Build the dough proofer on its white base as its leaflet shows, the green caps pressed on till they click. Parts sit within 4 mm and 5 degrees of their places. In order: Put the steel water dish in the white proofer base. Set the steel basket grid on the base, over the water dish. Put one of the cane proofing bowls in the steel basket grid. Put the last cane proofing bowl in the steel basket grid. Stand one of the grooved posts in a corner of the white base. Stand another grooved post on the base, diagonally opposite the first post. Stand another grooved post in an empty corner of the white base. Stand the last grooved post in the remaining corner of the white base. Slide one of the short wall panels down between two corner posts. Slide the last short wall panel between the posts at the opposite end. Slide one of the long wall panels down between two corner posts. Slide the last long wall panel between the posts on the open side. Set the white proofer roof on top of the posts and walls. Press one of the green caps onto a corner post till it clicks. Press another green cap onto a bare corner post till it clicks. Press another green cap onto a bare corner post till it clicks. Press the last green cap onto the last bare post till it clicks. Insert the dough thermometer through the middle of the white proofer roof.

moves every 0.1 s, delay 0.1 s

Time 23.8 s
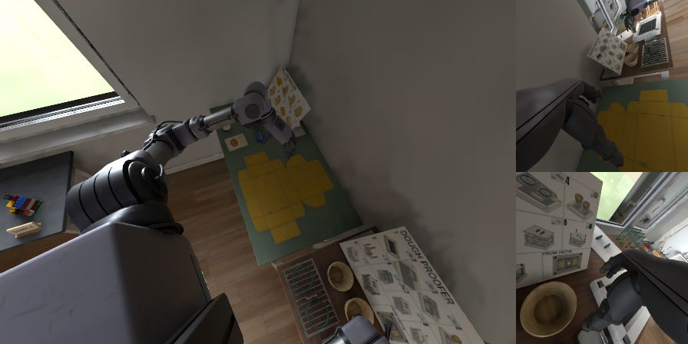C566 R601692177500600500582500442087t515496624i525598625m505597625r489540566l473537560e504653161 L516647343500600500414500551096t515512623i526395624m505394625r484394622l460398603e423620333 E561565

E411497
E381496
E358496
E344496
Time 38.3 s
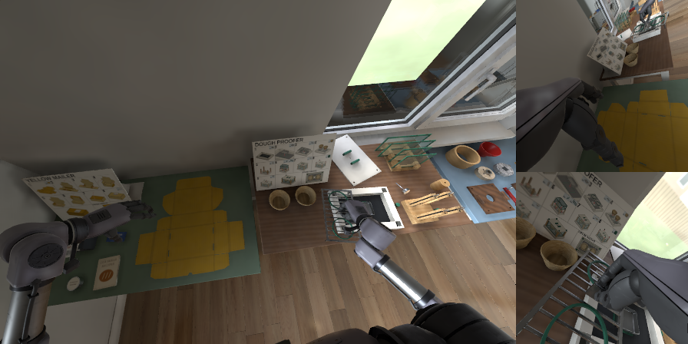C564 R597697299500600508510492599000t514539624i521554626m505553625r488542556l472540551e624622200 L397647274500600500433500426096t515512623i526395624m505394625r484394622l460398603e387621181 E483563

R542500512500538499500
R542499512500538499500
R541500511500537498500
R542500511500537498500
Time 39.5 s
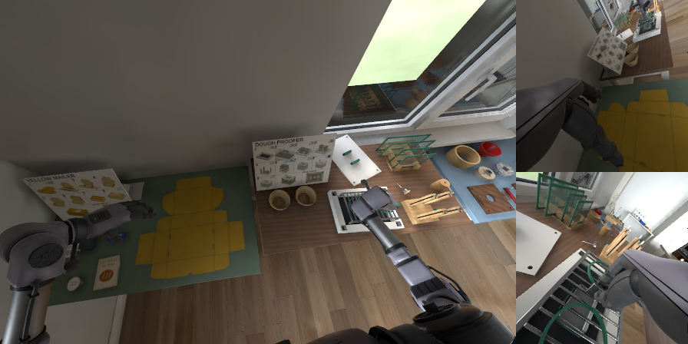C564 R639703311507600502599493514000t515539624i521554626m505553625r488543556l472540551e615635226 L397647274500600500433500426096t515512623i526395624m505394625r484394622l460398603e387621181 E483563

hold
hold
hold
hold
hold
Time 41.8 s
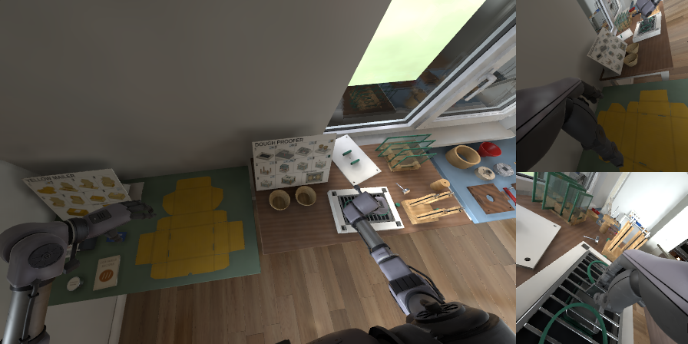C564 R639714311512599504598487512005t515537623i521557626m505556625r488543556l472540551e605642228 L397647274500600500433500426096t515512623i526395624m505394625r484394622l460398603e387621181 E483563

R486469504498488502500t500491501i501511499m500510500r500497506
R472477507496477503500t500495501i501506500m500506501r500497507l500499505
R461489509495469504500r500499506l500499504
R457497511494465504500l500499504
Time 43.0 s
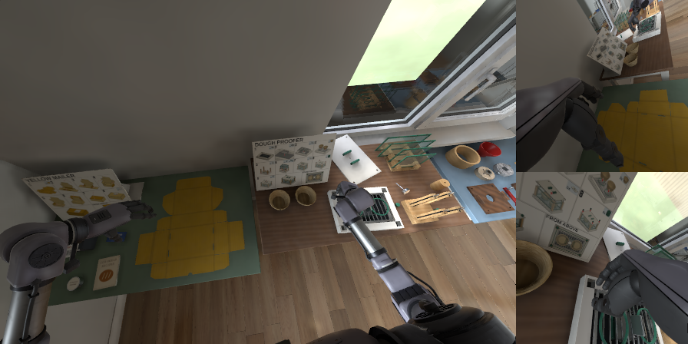C564 R596704321505599489523510597023t514528624i522566625m505566625r489540566l473538559e603643223 L397647274500600500433500426096t515512623i526395624m505394625r484394622l460398603e387621181 E483563

R453503512492463500500
R453503512492464500500
R453503512492463499500
R453502512492463499500
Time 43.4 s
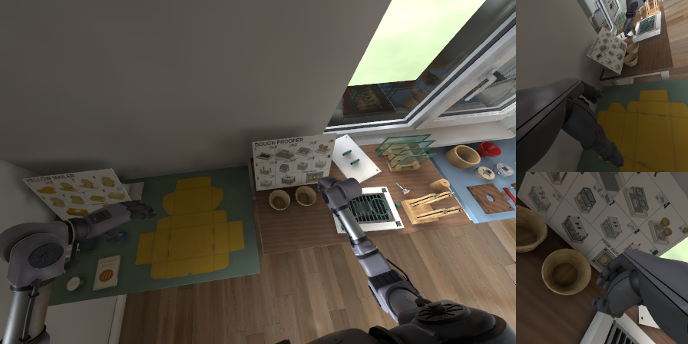C564 R577705325513598482473521594023t514528624i522566625m505566625r489540566l473538559e591648232 L397647274500600500432500426096t515512623i526395624m505394625r484394622l460398603e387621181 E483563

R454502511493464498500
R453502511493463498500
R455504510493464497500
R459506509494467496500
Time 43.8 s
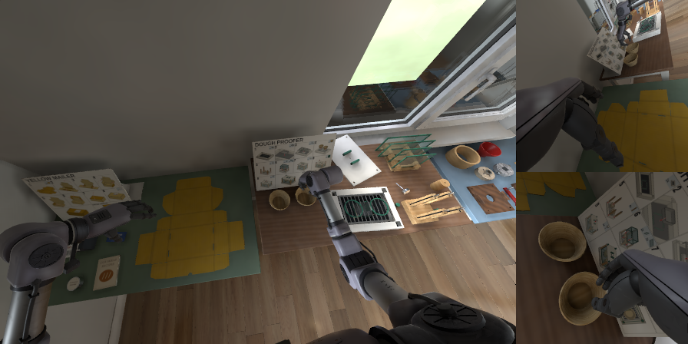C564 R558706330525595482431531565023t514528624i522566625m505566625r489540566l473538559e573650245 L397647274500600500433500426096t515512623i526395624m505394625r484394622l460398603e387621181 E483563

R474515505496477497500
R492523500498488499500
R502519498
R502508499500499500500
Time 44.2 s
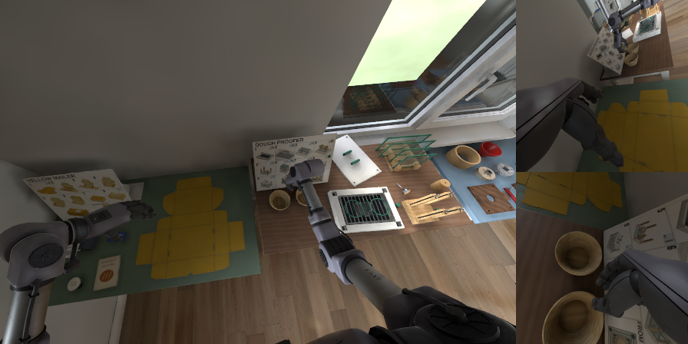C563 R548712332535593486414537536023t514528624i522566625m505566625r489540566l473538559e560648255 L397647274500600500432500426096t515512623i526395624m505394625r484394622l460398603e387621181 E483563

hold
hold
hold
hold
R502508499t501503500i500497500m500496500
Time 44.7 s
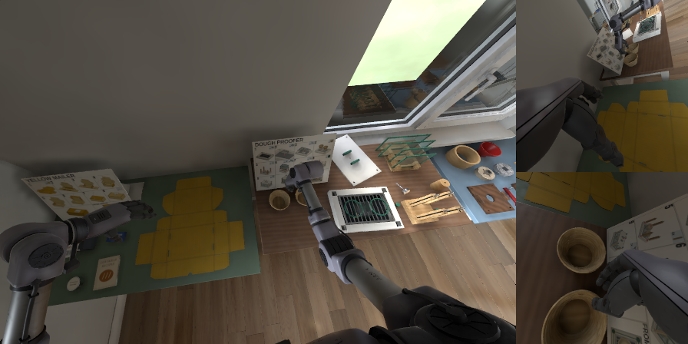C564 R548714332535593486414537535023t514528624i522566625m505566625r489540566l473538559e560648255 L397647274500600500433500426096t515512623i526395624m505394625r484394622l460398603e387621181 E483563

R504516498t501505500i500496500m500495500
R505519497i500496500m500495500
R505518498t500504500i500496500m500495500
R504513499t500504500i500496500m500495500
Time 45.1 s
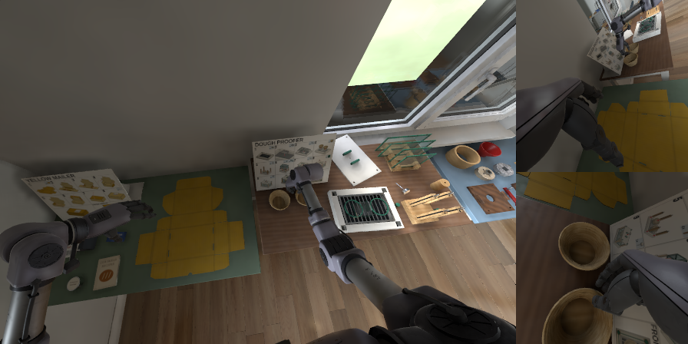C564 R549719331535593486414537535014t515532624i522562625m505561625r489540566l473538559e561648255 L397647274500600500433500426096t515512623i526395624m505394625r484394622l460398603e387621181 E483563

R502508499i500495500m500495500
R501503500t500504500i500495500m500494500
Rt500504500i500495500m500494500
R500500500t500499500i500495500
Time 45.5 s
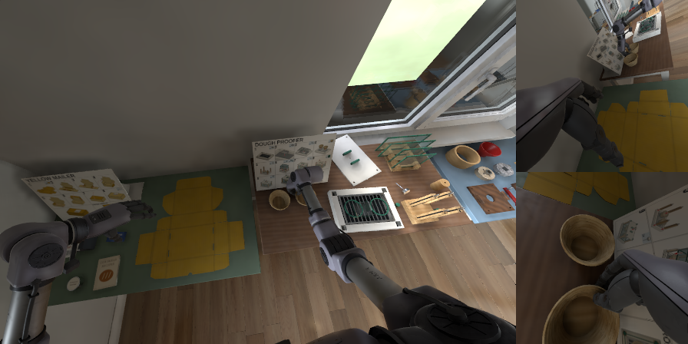C564 R550723331535593486414537535005t515536624i521557625m505555626r489540566l473538559e561648255 L397647274500600500433500426096t515512623i526395624m505394625r484394622l460398603e387621181 E483563

Rt500501500i500498500m500498499
R500498499t501509497i500498498m500496497r500500499l500500499
R503485500t501516495i500496498m500494497r500500497l500500497
R510471499500501500500t502519493i499494497m500492496
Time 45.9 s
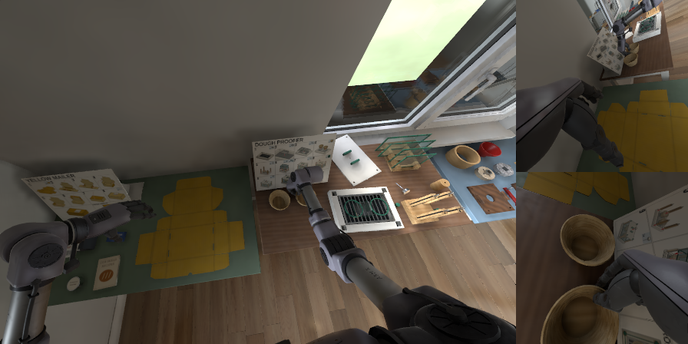C564 R550723331535593486414537535002t515536625i521554625m505552626r489540566l473538559e561648255 L397647274500600500433500426096t515512623i526395624m505394625r484394622l460398603e387621181 E483563

R531466497500504500500i499492497r500500497
R551470494499506500500t501517494i499491497r500500497l500500498
R564475493499506500500l500500498
R564477493499506500500r500500497l500500498
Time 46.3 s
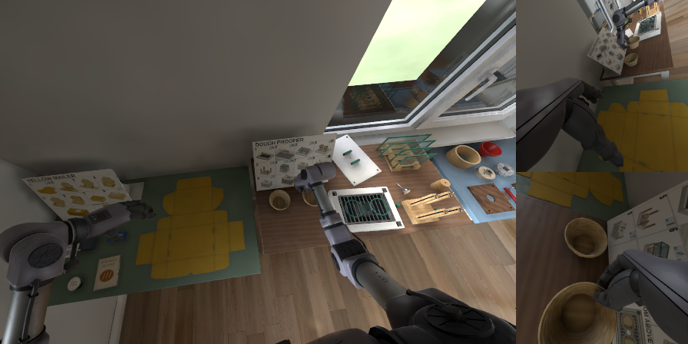C564 R562711330534593485416537539000t516538624i521555625m505552625r489540562l473538556e573648251 L397647274500600500433500426096t515512623i526395624m505394625r484394622l460398603e387621181 E483563

R563479493500507500500i499491496r500501497l500501498
R565480493500507500500
R565482493500507500500r500501498l500501498
R566483493499507500500
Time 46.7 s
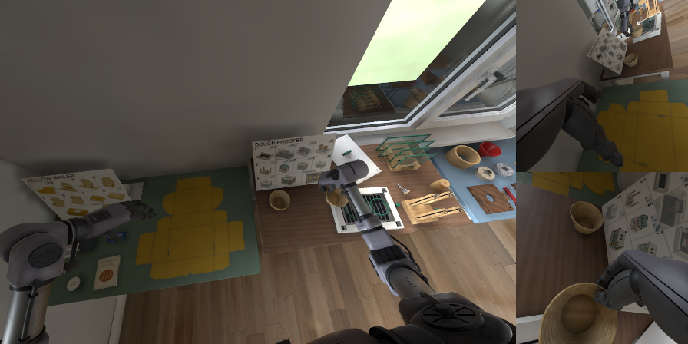C564 R588702327533593482420537546000t515538624i521554625m505552625r488541558l473538553e599641247 L397647274500600500433500426096t515512623i526395624m505394625r484394622l460398603e387621181 E483563

R567485492499507500500
R567486493500507500500r500501499l500501499
R566489493500507500500
R567491492500507500500
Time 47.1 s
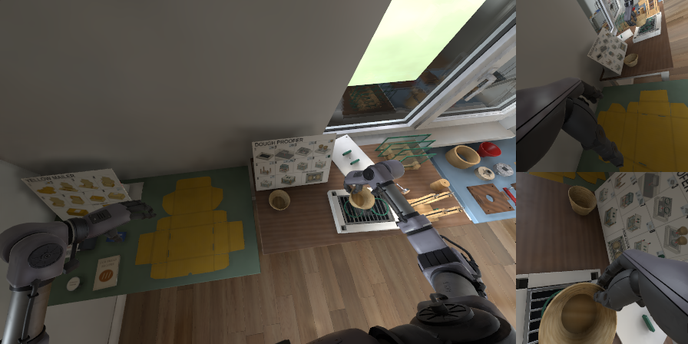C564 R615696324531593478425538554000t515538624i521554625m505552625r488541557l472539552e622625244 L397647274500600500433500426096t515512623i526395624m505394625r484394622l460398603e387621181 E483563

R564497493500507500500
R558506494500506500500
R539521496500504500500
R518533497500502500500
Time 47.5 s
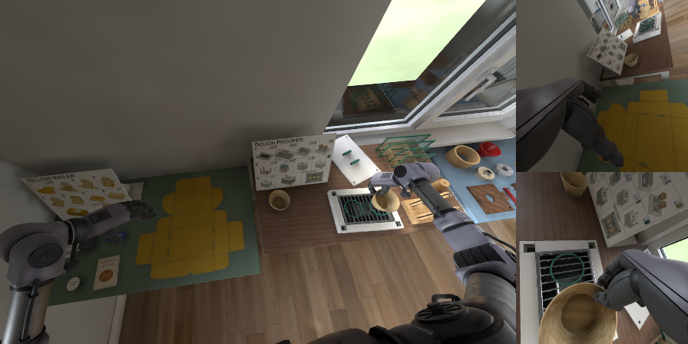C564 R642694321528593475430538561000t515538624i521554625m505552625r488542556l472540551e631612246 L397647274500600500433500426096t515512623i526395624m505394625r484394622l460398603e387621181 E483563

R503530499
R499518500
R499507501
R499503500
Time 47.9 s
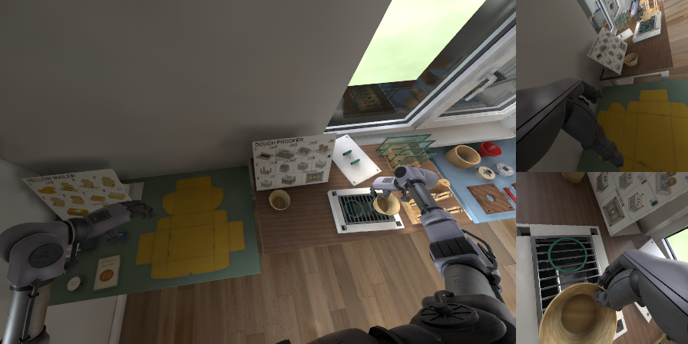C564 R646705320527593475431537562000t515538624i521554625m505552625r488542556l472540551e624620251 L397647274500600500433500426096t515512623i526395624m505394625r484394622l460398603e387621181 E483563

hold
hold
R503506503497500499500
R505513505494500498500
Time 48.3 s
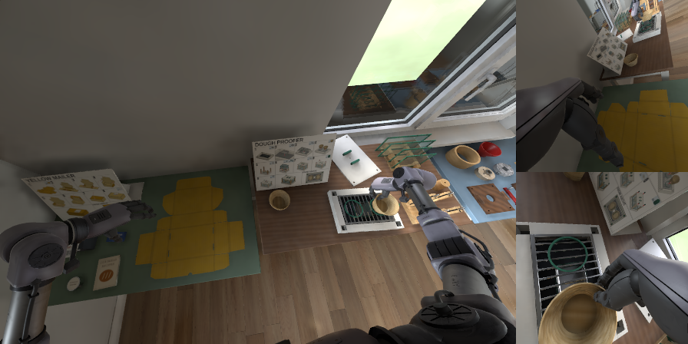C564 R646706320528593475431537562000t515538624i521554625m505552625r488542556l472540551e623620251 L397647274500600500433500426096t515512623i526395624m505394625r484394622l460398603e387621181 E483563

R501514505495500499500
R499510502497500500500
R500506499
hold
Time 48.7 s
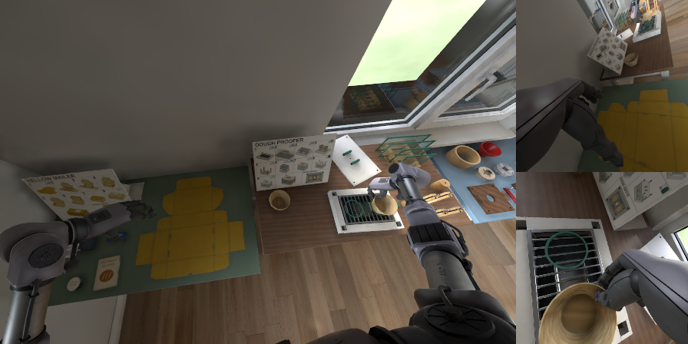C564 R647711321528591469432542560000t515538624i521554625m505552625r488542556l472540551e614623261 L397647274500600500432500426096t515512623i526395624m505394625r484394622l460398603e387621181 E483563

hold
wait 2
R500500500t501513495i499494497m500494497r500501500
R500499500t500504498i500498499m500498499
Rt500499500i500501500m500501500r500499500
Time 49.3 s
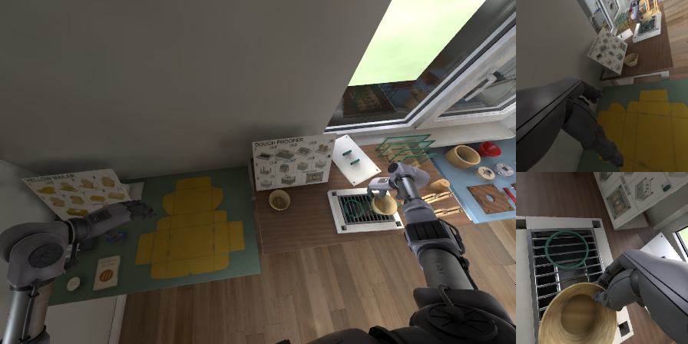C564 R647711321529591469432542560000t515538624i521554625m505552625r488542556l472540551e614623262 L397647274500600500433500426096t515512623i526395624m505394625r484394622l460398603e387621181 E483563

Rr500499500
R500499501i500501500m500501500
R499496501t500499500i500501500m500501500
R497484504t500498500i500503500m500503500
